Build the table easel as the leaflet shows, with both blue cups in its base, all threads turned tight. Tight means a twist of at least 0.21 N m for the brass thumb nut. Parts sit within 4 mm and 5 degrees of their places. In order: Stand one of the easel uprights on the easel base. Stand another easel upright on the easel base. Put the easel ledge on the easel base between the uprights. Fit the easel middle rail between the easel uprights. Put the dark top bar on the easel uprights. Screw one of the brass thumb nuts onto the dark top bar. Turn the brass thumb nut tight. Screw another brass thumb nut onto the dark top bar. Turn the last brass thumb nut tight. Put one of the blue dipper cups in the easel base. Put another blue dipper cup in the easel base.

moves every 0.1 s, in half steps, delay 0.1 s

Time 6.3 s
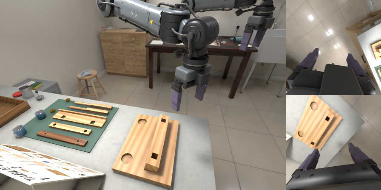C534 R537573342500600500587500549094e474499404 L625550414500600500413500451094e572506484

R497500489495500502500
R495500481490500501500
R493498471484498500500
R487498465478498502500
R486496460474498501500
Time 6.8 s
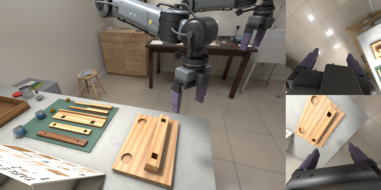C534 R536573337499599490587506550094e470500402 L625550414500600500413500451094e572506484

R488494456470496499500
R488494456467492497500
R487496458464490498500
R486496464464486498500
R486498472464482496500e439498477
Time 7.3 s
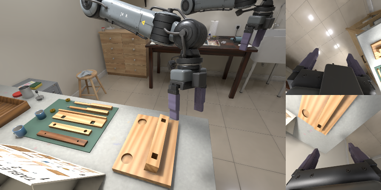C534 R532571325502592460583521551094e458500397 L625550414500600500413500451094e572506483

R484502484464480494500e433494476
R480508498466476495500e430490477
R476514514469472494500e428488478
R466522531474470492500e422484479
R456530549479468493500e420478480
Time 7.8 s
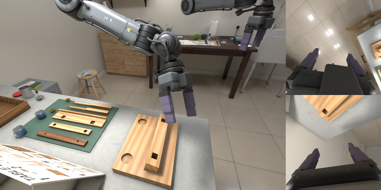C534 R526573324518574435572535560094e438497391 L625550414500600500413500451094e572506483

R446536564484466491500e420474483
R432540576491466492500e419470484
R415542590497466494500e420464487
R403540599501466494500e421460490
R389536607507470495500e424456492
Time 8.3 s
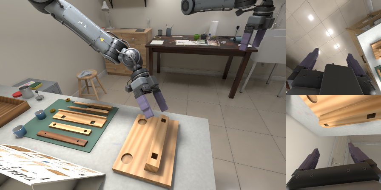C534 R507584346544565439552537577094e415488387 L625550414500600500413500451094e572506483

R378528610512474495500e429452492
R372520609515476494500e434450495
R367510609518478496500e437448497
R368498607519482499500e443448500
R374488601519486499500e449450501
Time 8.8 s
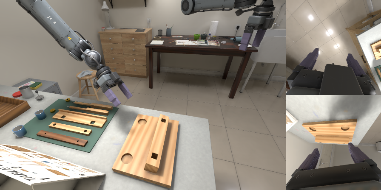C534 R476589374558569458535525590094e400477386 L625550414500600500413500451094e572506483

R383482593520490497500e455454502
R394476582519494499500e461456503
R406472573516496500500e469460503
R422472561514496499500e475466504
R437474551512498500500e479470504
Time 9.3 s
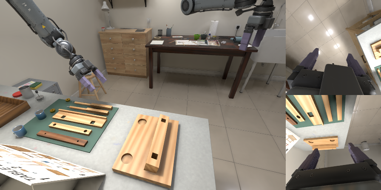C534 R444583399562575476527508596094e388464387 L625550414500600500413500451094e572506483

R450478540509498500500e485476503
R465484529507500499500e490486501
R482490515504500500500
hold
R500500500
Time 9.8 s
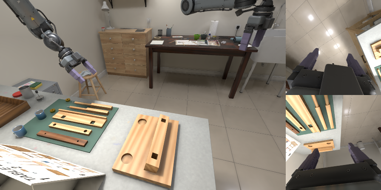C534 R432578409562577483526500597094e384458387 L625550414500600500413500451094e572506484

hold
hold
R500504500 L500504500
R500514500e500514500 L500514500e500514500
R500530500e498528499 L500530500e502532501
R500542500e500542500 L500542500e500542500
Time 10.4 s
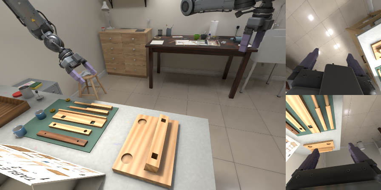C534 R432580409562577483526500597094e384459388 L625553414500600500413500451094e571507483

R499550502e503550502 L500550500e497542498
R500548500e503548502 L500548500e497540498
R500542500e500540500 L500542500e498540499
R500540500e500540500 L500540500e500540500
R500538500e500538500 L500538500e502540501
